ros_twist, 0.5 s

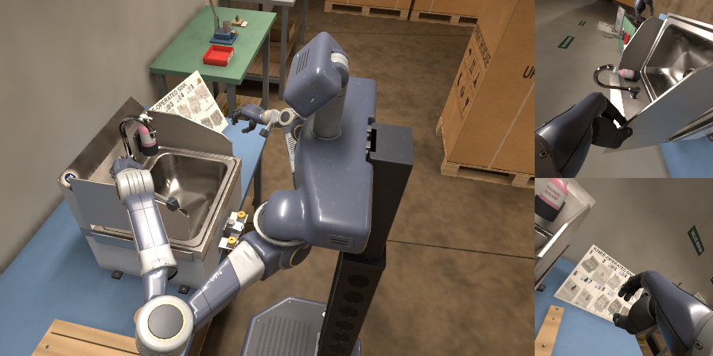R 377 -483 999, 53 -20 -82, 77 -28 57, 30, tips 15 24 124, 24 69 125, 7 69 125, -10 40 66, -21 39 59. L 531 97 1181, 63 -3 -78, -12 98 -13, 0, tips 17 -38 124, 17 -49 125, 7 -45 63, -10 -43 56, -22 -42 51. Base. Camera 14 732 1927, 15 -71 -69, -98 -22 2

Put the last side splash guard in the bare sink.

right_twist: {linear: {x: 0.000, y: 0.000, z: 0.000}, angular: {x: 0.00, y: 0.00, z: 0.00}}
right_gripper: {position: 0.031}
right_thumb: {thumb_x: 0.000, thumb_y: 0.000, thumb_z: 0.000}
right_index: {index_x: 0.000, index_y: 0.000, index_z: 0.000}
right_middle: {middle_x: 0.000, middle_y: 0.000, middle_z: 0.000}
right_ring: {ring_x: 0.000, ring_y: 0.000, ring_z: 0.000}
right_little: {little_x: 0.000, little_y: 0.000, little_z: 0.000}
left_twist: {linear: {x: 0.009, y: 0.011, z: -0.011}, angular: {x: 0.02, y: 0.00, z: -0.19}}
left_gripper: {position: 0.000}
left_thumb: {thumb_x: -0.003, thumb_y: 0.001, thumb_z: 0.000}
left_index: {index_x: 0.000, index_y: 0.000, index_z: 0.000}
left_middle: {middle_x: 0.000, middle_y: 0.000, middle_z: 0.000}
left_ring: {ring_x: 0.000, ring_y: 0.000, ring_z: 0.000}
left_little: {little_x: 0.000, little_y: 0.000, little_z: 0.000}
cmd_vel: {linear: {x: 0.000, y: 0.000}, angular: {z: 0.000}}
